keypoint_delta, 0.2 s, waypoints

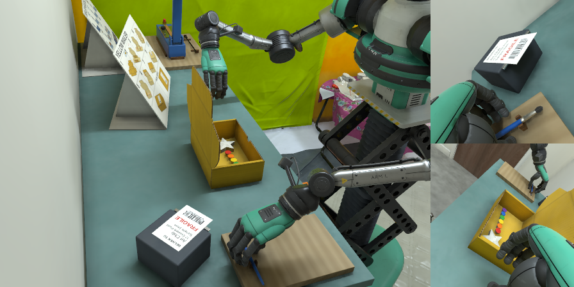R 33 550 1113, 1 100 0, 27 0 -96, 34, tips 15 22 124, 21 71 125, 4 72 126, -12 72 122, -27 74 109. L 96 652 555, -16 99 -5, 93 17 31, 29, tips 15 -25 124, 21 -68 125, 4 -69 125, -13 -69 121, -28 -71 109. Base. Camera 689, 2 56 83, 100 -4 0

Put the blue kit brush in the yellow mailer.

R500500500501501495498501504t500500500i500500500m500500500r500500500l500500500 L501509500496498498505500501t500500500i500502500m500501500r500502500l500502500 B500500500
